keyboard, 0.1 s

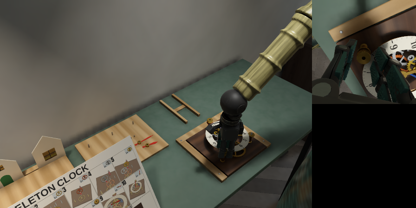R 240 829 717, 0 100 0, 6 0 100, 38. Base. Camera 918, -2 64 77, 100 3 0

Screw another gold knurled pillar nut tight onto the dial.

> q1 x24
